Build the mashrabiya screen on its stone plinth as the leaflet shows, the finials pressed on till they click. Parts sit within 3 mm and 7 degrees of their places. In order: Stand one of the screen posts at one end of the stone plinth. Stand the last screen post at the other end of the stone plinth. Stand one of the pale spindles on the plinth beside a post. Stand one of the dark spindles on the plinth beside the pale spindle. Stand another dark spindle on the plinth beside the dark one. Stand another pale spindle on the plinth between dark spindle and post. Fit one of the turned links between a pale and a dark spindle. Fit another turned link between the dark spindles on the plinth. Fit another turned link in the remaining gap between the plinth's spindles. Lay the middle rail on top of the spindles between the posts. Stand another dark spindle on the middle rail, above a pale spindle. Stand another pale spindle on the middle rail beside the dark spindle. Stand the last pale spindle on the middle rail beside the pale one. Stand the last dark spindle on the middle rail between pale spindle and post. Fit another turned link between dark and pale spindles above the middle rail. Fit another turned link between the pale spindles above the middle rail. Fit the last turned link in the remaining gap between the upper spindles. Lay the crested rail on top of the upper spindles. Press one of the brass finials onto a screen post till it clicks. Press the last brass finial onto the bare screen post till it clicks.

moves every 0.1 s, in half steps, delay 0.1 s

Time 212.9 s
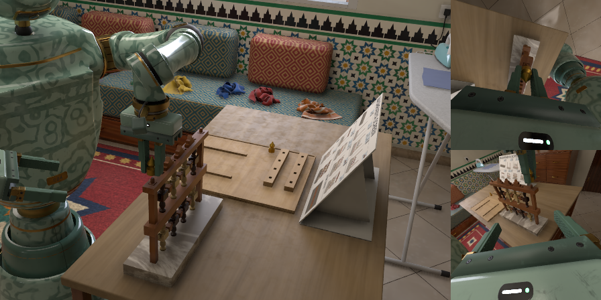C527 R427619441586532540542500409110e309599418 L469618450500600500405500531020e481571528

hold
L501508510500500498500
L501512510
L501516510
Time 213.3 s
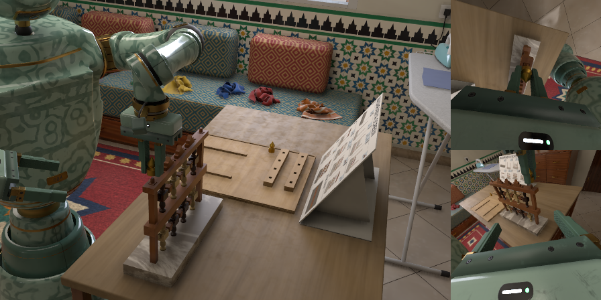C527 R427619441586532540542500409110e309599418 L470618451501600500405501531020e481571529

L501518508
L501518508
L499516508
L499510508
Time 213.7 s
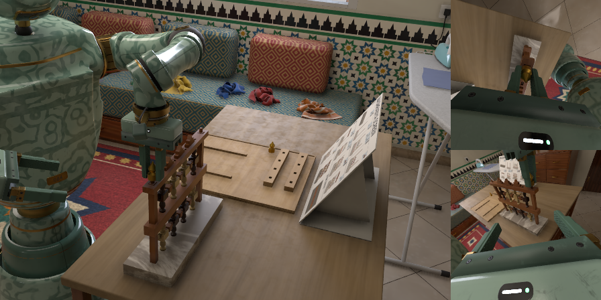C527 R427619441586532540542500409110e309599418 L470621451501600500405501531020e482573529

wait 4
L499502508
hold
hold
L499510506
L499518506
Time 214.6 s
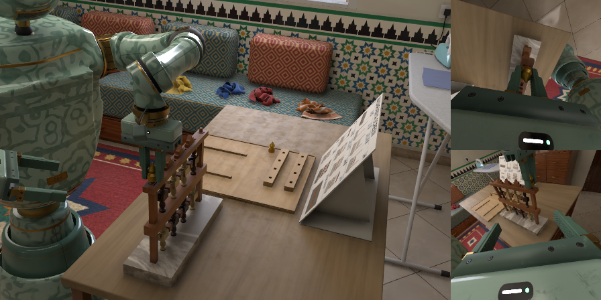C527 R427619441586532540542500409110e309599418 L470622451501600500405501531020e482573529

L499522508
L499520508
L499522508
L501526506
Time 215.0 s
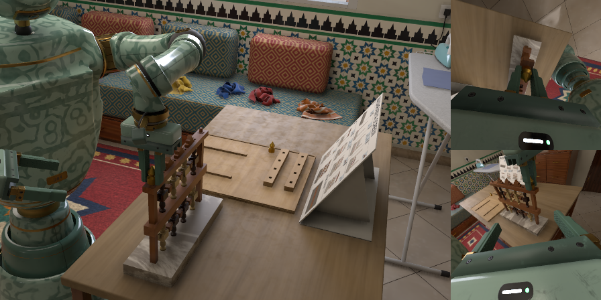C527 R427619441586532539542500409110e309599418 L470623451502600500405502532020e483574529

hold
L501522508
L501516508
L501508508
L501506508
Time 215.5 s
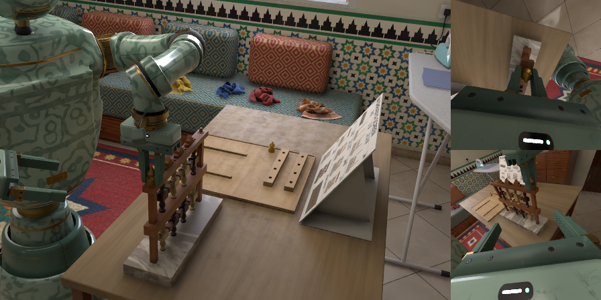C527 R427619441586532539542500409110e309600418 L469624451502600499405502532020e483575529

hold
hold
L499506508500500500516
hold
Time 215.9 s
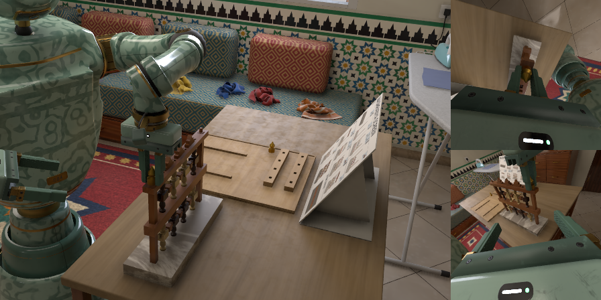C527 R427619441586532540542500409110e309599418 L470624451501600500405501532020e483574529

hold
hold
L501492508
L501472508
L501452512500496500500
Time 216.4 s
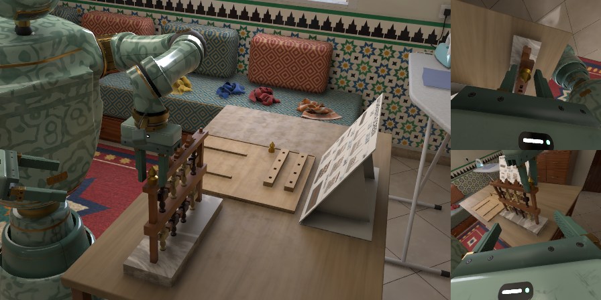C527 R427619441586532540542500409110e309599418 L470623451501600500405501532036e483574529

L503440524500488500500
L509442545500474500500
L520452572500458500500
L532470593500446500500
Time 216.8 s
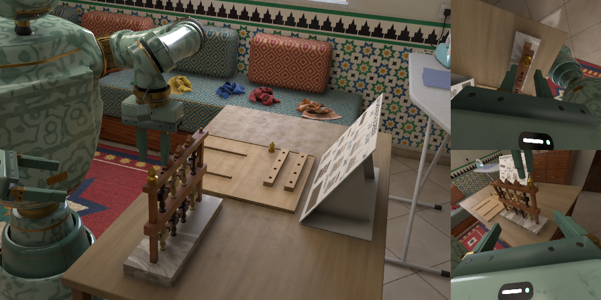C527 R427619441586532540542500409110e309599418 L470613453502600499403502526036e483567533

L546488604500444502500
L554504607502444502500e529512549
L558514608502446502500
L560518606502448502500
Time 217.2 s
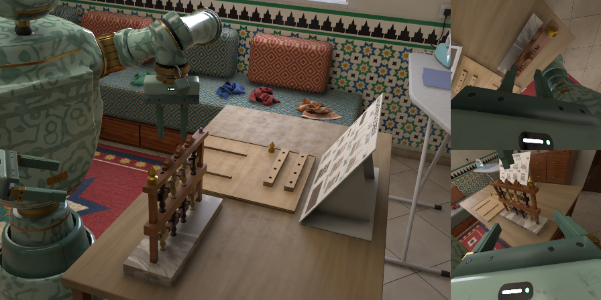C527 R427619441586532540542500409110e309599418 L479607474501600499401501484036e493567551

L560520606502450502500
L560522606502450502500
L562526604502450500500
L562530604502448500500
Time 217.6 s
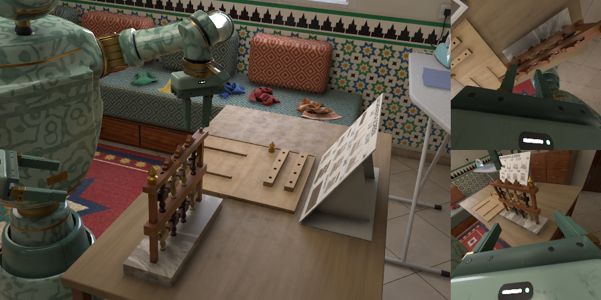C527 R427619441586532540542500409110e309599418 L489610492501600500411500454036e499572572

L561532602502448502500
L559536602502448502500
L559538600502446500500
L557542598502446500500
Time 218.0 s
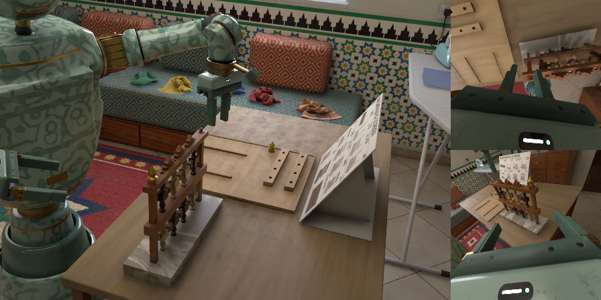C527 R427619441586532540542500409110e309599418 L502616512500600500434500425036e499578592

L557548598502444500500
L555554597502444500500
L552556593500444498500
L550558591500444498500
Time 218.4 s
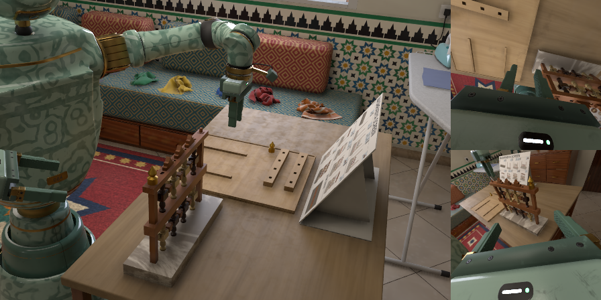C527 R427619441586532540542500409110e309599418 L513625532499600500468500405036e495586609

L550560591500442498500
L550562591500442500500
L550562591500444500500
L548560591502446500500
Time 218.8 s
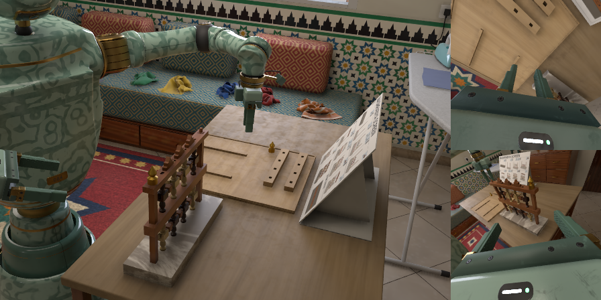C527 R427619441586532540542500409110e309599418 L525638553499600499514499401036e489592621

L546560592502446500500
L544560592500446498500
L544560594500446498500
L544560594500448500500
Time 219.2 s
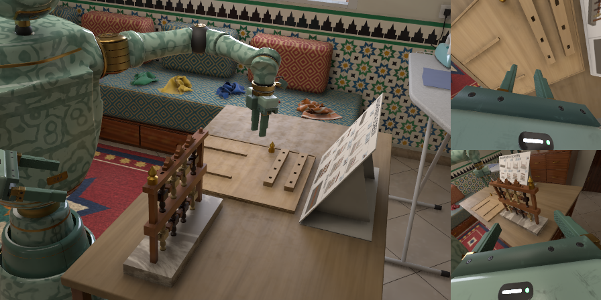C527 R427619441586532540542500409110e309599418 L535650571499600499552500414036e484595628

L544558594500450500500
L544558592500452500500
L542556590500454498500
L537550578500460500500
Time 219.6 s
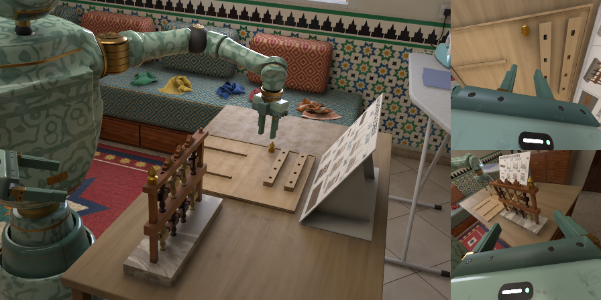C527 R427619441586532539542500409110e309599418 L544662591499600499579500439036e482596630

L529540561500470500500
L520528538500482500500
hold
hold
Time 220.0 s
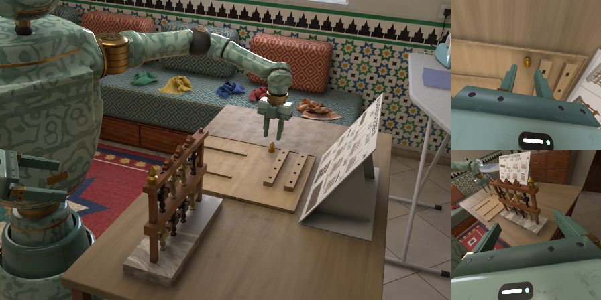C527 R427619441586532539542500409110e309599418 L550669603500600499591500458036e483598628

hold
hold
hold
L504510502
hold
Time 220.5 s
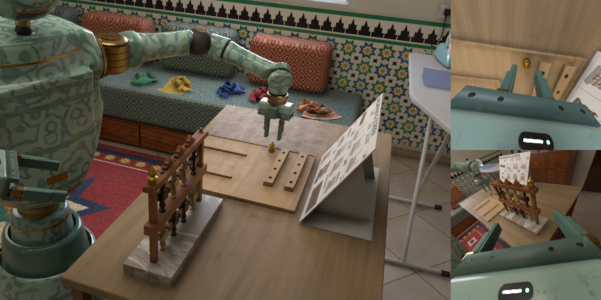C527 R427619441586532539542500409110e309599418 L550669604500600499591499459036e483598628

hold
hold
L502524500
L502542498498502500500
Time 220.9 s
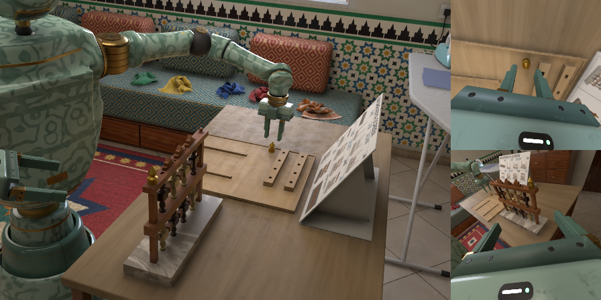C527 R427619441586532540542500409110e309599418 L550670604500600499591499459036e484598628

L502552498
L502552498
L502546500
L502538502
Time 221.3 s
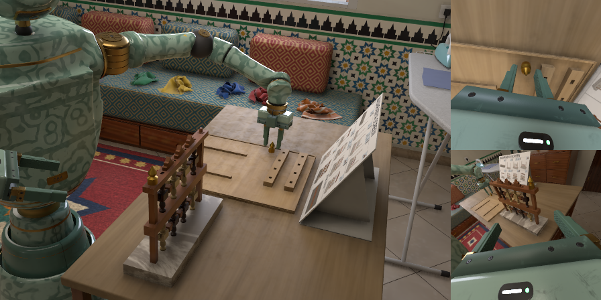C527 R427619441586532539542500409110e309599418 L550677603501600499591499459036e486599625

L502524504
hold
L502508502
hold
L502506502498500502464
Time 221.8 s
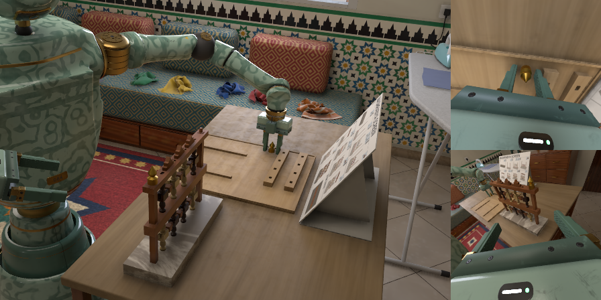C527 R427619441586532539542500409110e309599418 L550682603501600499591499459036e487600624

hold
hold
hold
L502504502
L500482498500500500500
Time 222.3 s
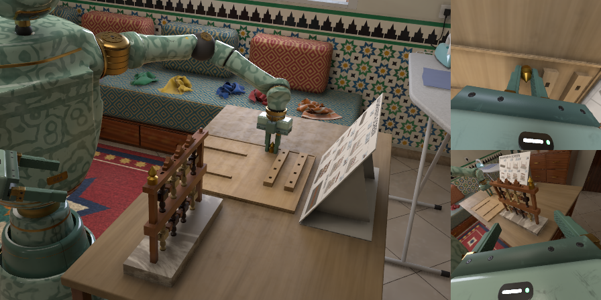C527 R427619441586532539542500409110e309599418 L550682603500600498591499459021e487600624

L497458490
L487438471498496500500
L476432448498494500500
L466434431500494502500
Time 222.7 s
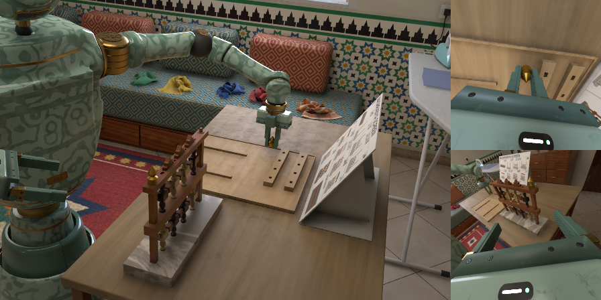C527 R427619441586532540542500409110e309599418 L549674600501600498592498460021e484598627

L457438422500494502500
L451442421498492502500
L447444419498492502500
L445448418498494502500
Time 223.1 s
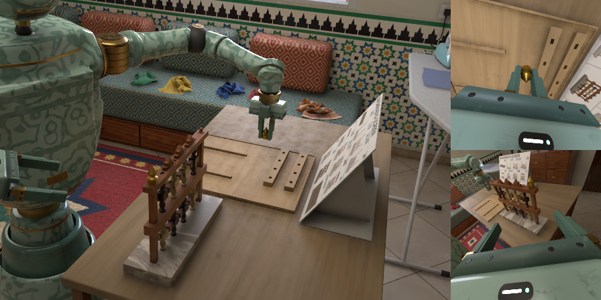C527 R427619441586532540542500409110e309599418 L540660584501600498593498464021e481596631

L445448418498494502500
L445450419498494502500
L443448420498496502500
L441448420498496502500
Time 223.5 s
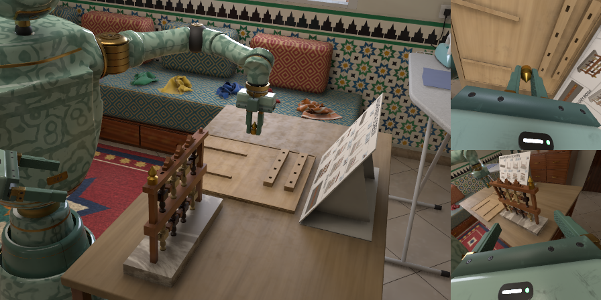C527 R427619441586532540542500409110e309599418 L529648567501600498595498469021e482595630

L439448420496496502500
L439446420e553482430
L439446422496498504500e554476420
L441444422496498502500
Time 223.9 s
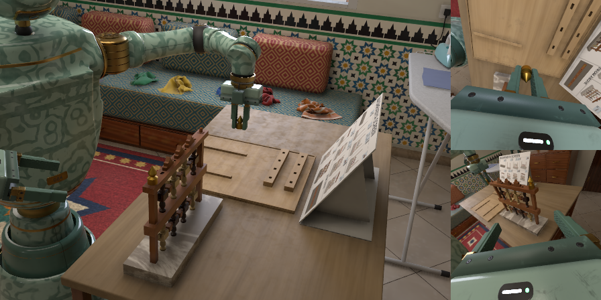C527 R427619441586532540542500409110e309599418 L518638552501600497596498471021e487594624

L439446422496500502500
L439448422
L439452422500502502500
L443460420504504502500
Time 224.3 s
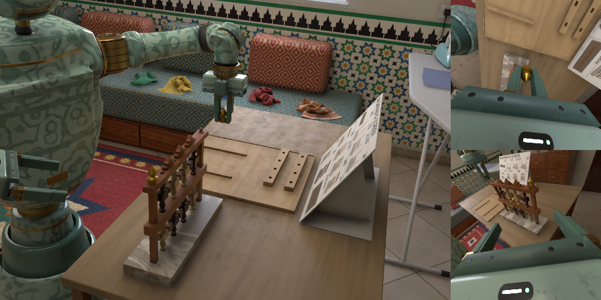C527 R427619441586532539542500409110e309599418 L504624533500600495596498472021e494590612

L449472421506506499500
L461488436504506500500
L473500455
L485506477
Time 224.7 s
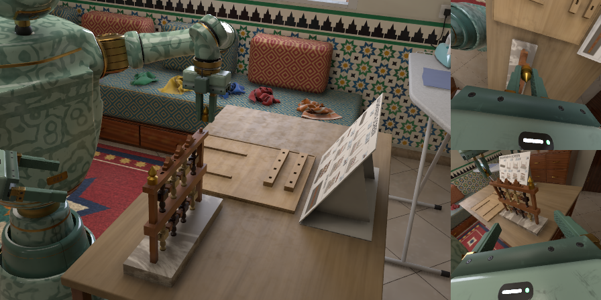C527 R427619441586532539542500409110e309599418 L493618517501600499595499469021e500585594

hold
L502502504500500500500
L502502504
hold
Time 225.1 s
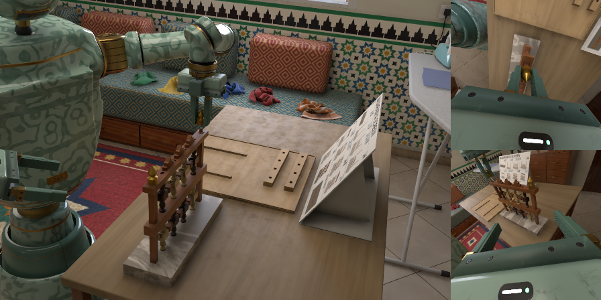C527 R427619441586532540542500409110e309599418 L491618514501600499595499469021e501585590

hold
L500508504
L500512504498502502500
L502516504
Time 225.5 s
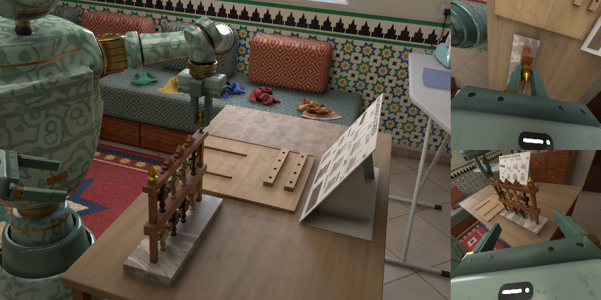C527 R427619441586532539542500409110e309599418 L491618514501600500595499469021e501585590

L502518504
L500516504
L500514504
hold
